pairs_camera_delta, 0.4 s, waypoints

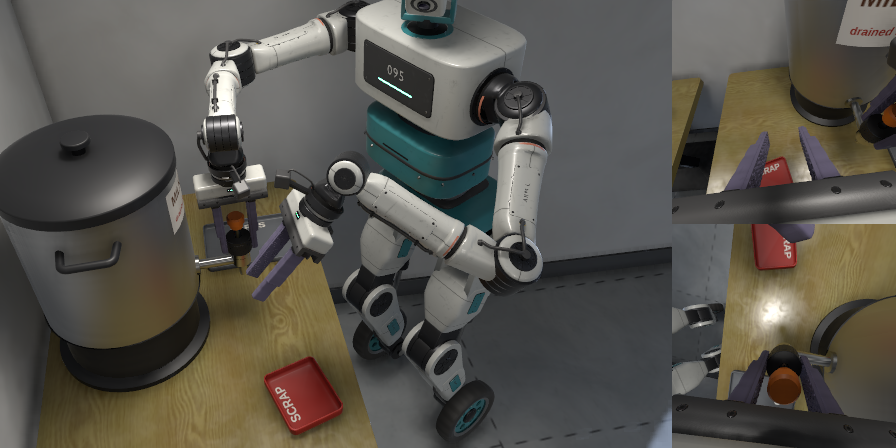R -193 37 1310, 1 75 66, -96 18 -19, 48. L -135 100 1146, -60 70 38, -27 -63 73, 48. Base. Camera 1837, -1 -75 -66

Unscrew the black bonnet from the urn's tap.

R: position x=+1 y=+0 z=+0 rotation rx=-0.6 ry=-20.8 rz=-18.5 grip=-10 | L: position x=+0 y=+0 z=+0 | base forward=+0 left=+0 turn_left=+0.0
